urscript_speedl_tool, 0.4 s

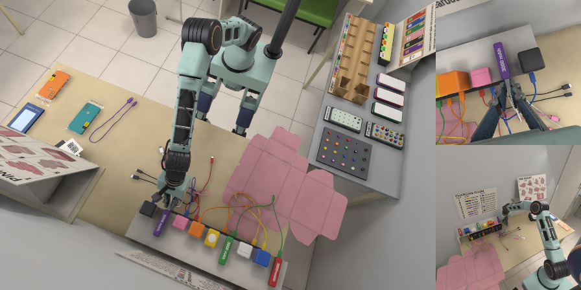R -84 960 146, -13 94 -31, -93 -1 38, 11. Base. Camera 1105, 9 92 38, 100 -10 0

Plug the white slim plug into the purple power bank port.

speedl(in_tool([0.002, 0.000, -0.003, 0.00, 0.01, 0.00]), a=5)
rq_move(208)
set_base([0.000, 0.000, 0.000])
